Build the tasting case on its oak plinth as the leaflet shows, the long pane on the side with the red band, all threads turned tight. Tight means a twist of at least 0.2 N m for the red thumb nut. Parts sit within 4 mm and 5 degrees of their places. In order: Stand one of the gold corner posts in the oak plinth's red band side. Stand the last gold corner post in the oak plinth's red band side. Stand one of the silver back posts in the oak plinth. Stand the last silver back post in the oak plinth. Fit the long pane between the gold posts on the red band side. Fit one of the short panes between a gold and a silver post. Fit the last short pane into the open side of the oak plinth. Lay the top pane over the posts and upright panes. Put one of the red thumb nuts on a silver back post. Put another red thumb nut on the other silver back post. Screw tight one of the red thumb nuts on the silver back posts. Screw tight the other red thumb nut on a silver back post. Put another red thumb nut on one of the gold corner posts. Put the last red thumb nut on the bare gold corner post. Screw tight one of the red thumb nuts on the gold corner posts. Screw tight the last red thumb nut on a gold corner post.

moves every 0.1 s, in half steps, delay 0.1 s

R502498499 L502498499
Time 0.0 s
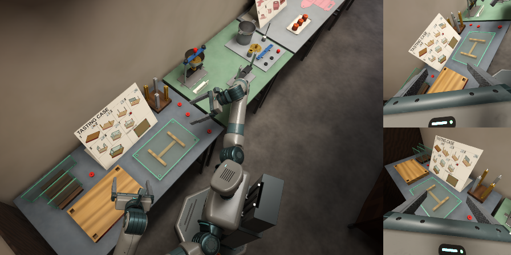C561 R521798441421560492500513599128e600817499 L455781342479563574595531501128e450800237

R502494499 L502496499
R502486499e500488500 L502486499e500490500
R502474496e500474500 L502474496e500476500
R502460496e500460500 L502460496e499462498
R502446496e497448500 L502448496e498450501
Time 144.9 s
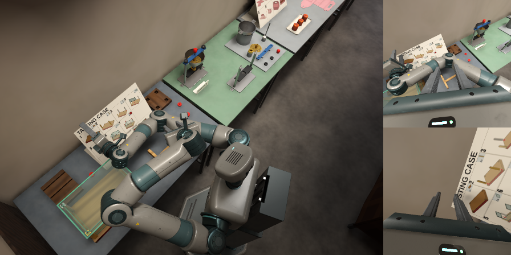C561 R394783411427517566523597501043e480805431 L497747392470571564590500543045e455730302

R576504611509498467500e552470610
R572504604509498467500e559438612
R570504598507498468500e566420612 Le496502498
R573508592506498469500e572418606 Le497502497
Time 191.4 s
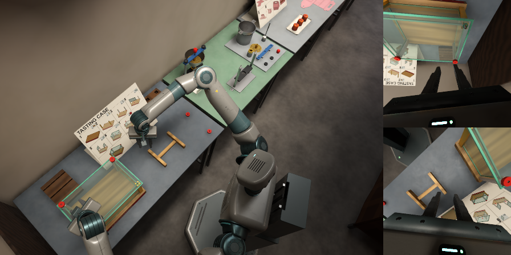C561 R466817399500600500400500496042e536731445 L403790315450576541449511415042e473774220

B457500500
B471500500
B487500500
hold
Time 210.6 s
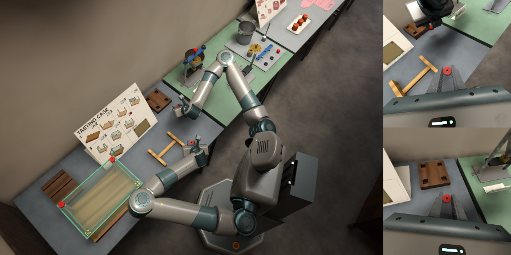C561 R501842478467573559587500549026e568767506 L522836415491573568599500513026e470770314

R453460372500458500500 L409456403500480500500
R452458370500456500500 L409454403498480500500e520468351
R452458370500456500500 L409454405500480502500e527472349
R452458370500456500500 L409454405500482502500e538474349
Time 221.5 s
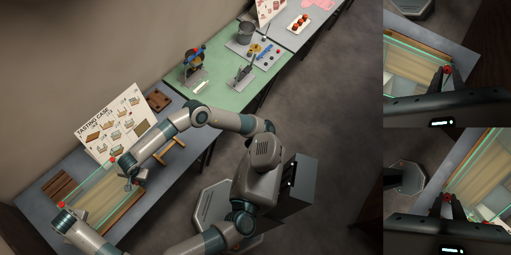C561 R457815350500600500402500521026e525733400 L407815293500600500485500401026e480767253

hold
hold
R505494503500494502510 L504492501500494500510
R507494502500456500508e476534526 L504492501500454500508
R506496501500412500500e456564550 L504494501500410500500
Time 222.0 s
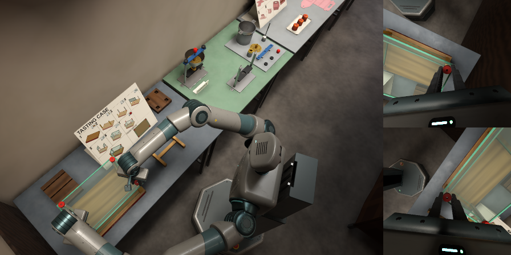C561 R457815350500600500402500520036e525733401 L407815293500600500485500401036e480767253

R502502501500380500500 L502500501500376500500
R497502505500368500500 L500502502500364500500
R500500502500366500500 L502498501500360500500
R504496501500364500500e481536509 L506496501500358500500
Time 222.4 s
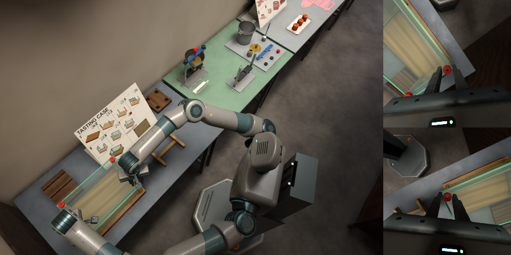C561 R457815350500600500407500463034e519741409 L407815294500600500544500410034e480766253

R506496501500364500500 L506496501500358500500
R504498501500364500500 L504498501500358500500e499492506
R504498501502364500500 L502498501500358500500
R502500501502364500500e485534499 L502498501500358500500
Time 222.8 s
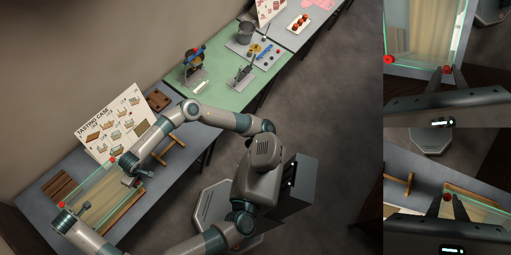C561 R457815350500600500462500407034e516746412 L408815293500600500596500472034e481766253

R502498501500362500500 L502496501500358500500
R502498501500362500500e490528500 L502496501500358500500
R504498501500364500500 L502496501500358500500
R504498501500364500500 L504496501500360500500
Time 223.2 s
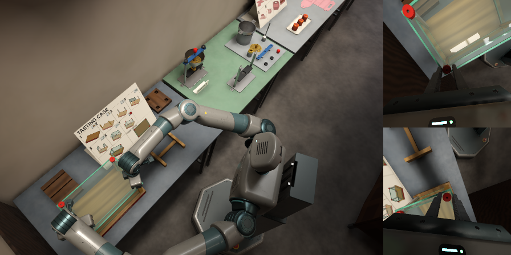C561 R457815350500600500540500409034e514751413 L408815293500600500585499552034e481765253

R504498501500366500500e489524497 L504496501500362500500
R502498501500368500500e495512495 L504498501500362500500
R502498501500368500500 L502498501498362500500
R504498501500366500500e495514495 L504498501498360500500e499490506
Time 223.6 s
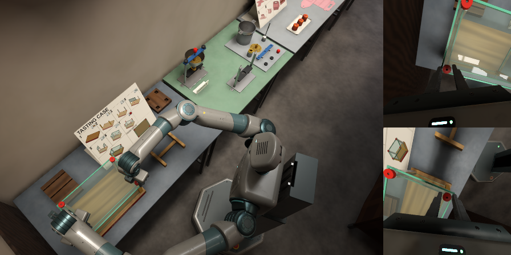C561 R457815350500600500593500464034e513754414 L408815293500600501520499598034e481764253

R504498501500364500500 L502496501500360500500
R502498501500362502500 L502496501500358500500
R502498501500362502500e493522496 L502496501500358500500
R502498501500362500500 L504498501500358500500
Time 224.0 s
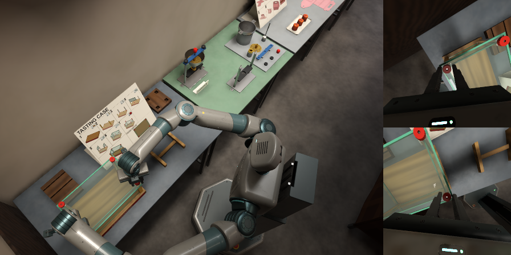C561 R457815350500600500591500541034e512757414 L407815293500600501442500582034e482762253

R502498501500364500500 L504498501500358500500
R504498501500364500500e495518495 L504496501500358500500e500490508
R504498501500364500500 L504496501500358500500
R503498503500368500500 L502496501500364500500
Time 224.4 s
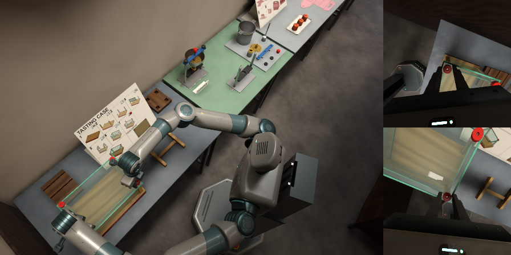C561 R457815350500600500534500594034e511760414 L408815293500600501401500512034e482761253

R502498501500404500500 L504498501500400500500
R504500501500452500466 L502498501500450500466
R502500501500524502500e501496496 L502498501500522500500
R504500501500582502500 L504498501500584500500
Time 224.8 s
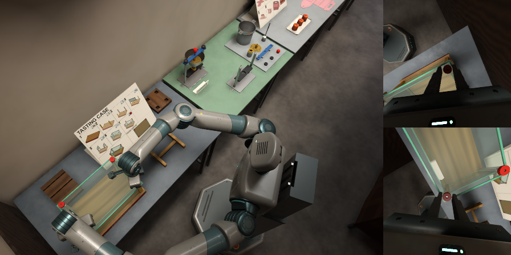C561 R457815350500600500474500597026e511762414 L408815293500600501413500452026e483760253

R502500501500622500500e505488495 L504498501500624500500
R502500501498638500500 L504498501500638500500
R502500501498644500500e505484497 L502498501500642500500
R502500501500644502500 L502498501500642500500
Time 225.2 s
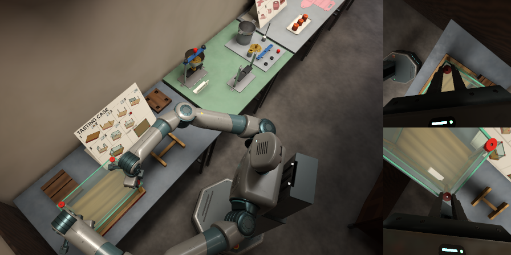C561 R457815350500600500530500595026e511760414 L408815293500600501400500507026e482761253

R502500501500644502500 L502498501500644502500
R502500501500642502500e504486493 L502498501500644502500e497506505
R502500501500642500500 L504498501500644502500
R503500503500642500500e508480492 L502496501500642500500
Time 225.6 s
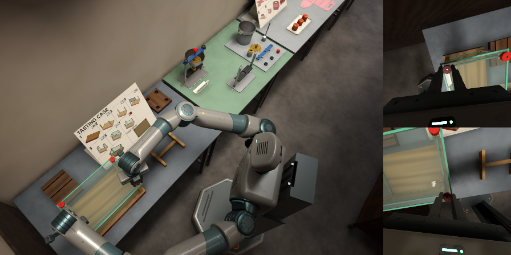C561 R457815350500600500591500541026e512757414 L408815293500600500439500579026e481762253

R503500503500644502500 L502496501500642500500
R503500503500644502500 L502496501500642500500
R503500503500644502500e506484490 L505496503502644500500
R502500501500642502500 L505496503502644500500
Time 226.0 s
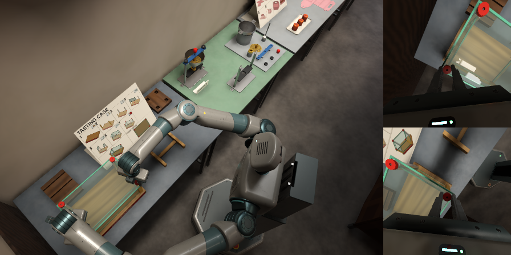C561 R457815350500600500592500460026e514753413 L407815293500600500517500599026e481763253

R502500501500642502500e509478486 L505496503502644500500
R504500501500642502500 L505496503502642500500
R505500503500644502500 L505496503502642500500
R503500503500644502500e510480483 L505496503500642500500
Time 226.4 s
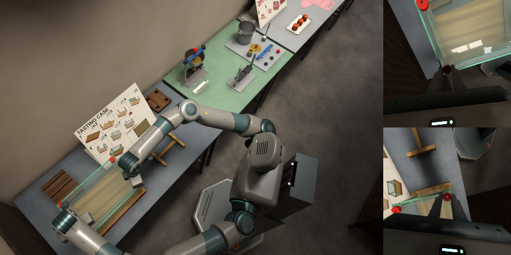C561 R457815350500600500532500405026e515749412 L407815293500600500585500553026e481765253

R503500503500644500500 L505496503500644500500e496502507
R503500503500642500500 L505496503500644500500
R505500503500642500500e511478477 L502496501500644498500
R505500503500642500500 L502496501500644498500
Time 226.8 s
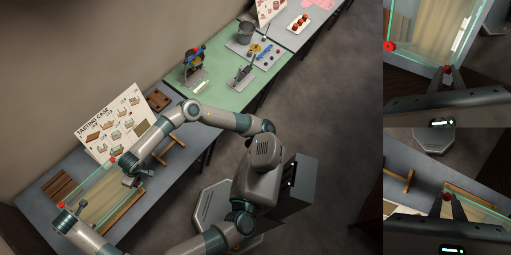C561 R457815350500600500450500413026e517745411 L408815293499600500596501473026e481766252

R504498501500644500500e514476472 L502496501500642498500
R504498501500644500500 L504496501500642500500
R504498501502644500500e515478468 L504496501500642500500
R504498501500638500500 L504496501500638500500
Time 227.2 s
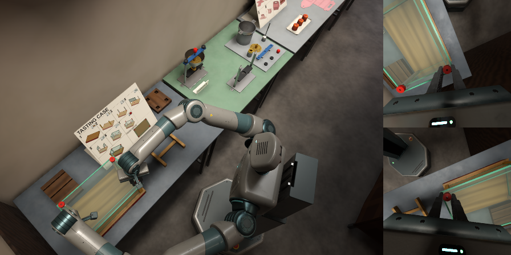C561 R457815350500600500402500479026e520740408 L407815293500600500544500410026e480767253

R503498503500600500500 L504496501500602500500
R503498503500556500500 L505496503500556500500
L505496503500520500500
hold
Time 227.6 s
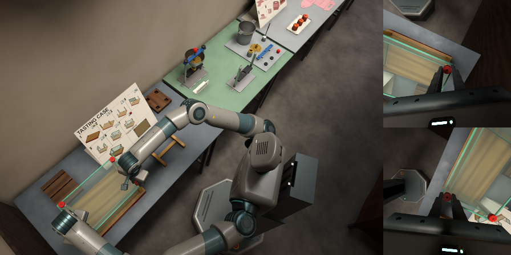C561 R457815350500600500409500541026e522736405 L407815293500600500482500402026e480767253

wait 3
R504498501
R504500501 L503498503
hold
hold
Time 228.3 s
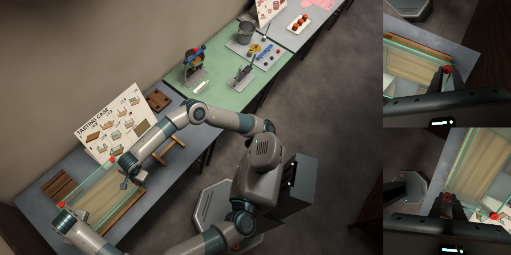C561 R457815350500600500410500543026e522736405 L407815293500600500480500402026e480767253

hold
R502500501500452500510e484528510 L503498503500454500510
R502500501500406500508 L503498503500408500508
R502500501500370500500 L502498501500370500500
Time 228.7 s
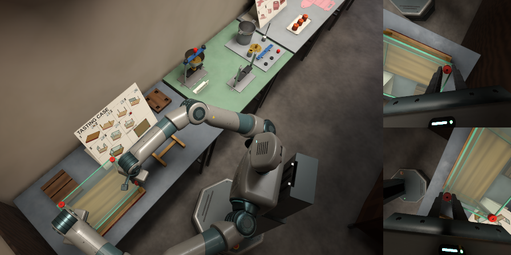C561 R457815349500600500405500531035e522737405 L407815294500600500492500400036e480767253

R503500503500360500500 L504498501502360500500e497494505
R504498501500358500500 L504496499502358500500
R504498501500358500500e483534508 L504496499500358500500
R504498501500358500500 L504496501500358500500
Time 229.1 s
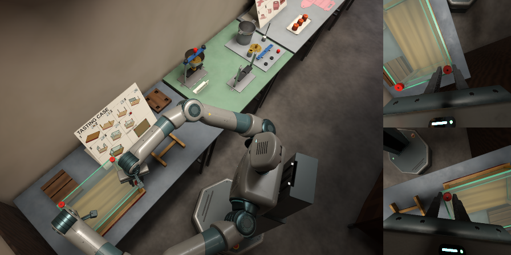C561 R457816350500600500412500453034e518743410 L407815294500600500566500425034e480767253

R502498501500358500500 L504498501500356500500
R502498501500358500500e484532504 L504498501500356500500
R502498501500358500500 L502498501500356500500
R502498501500358500500 L502496501500358500500e499492506
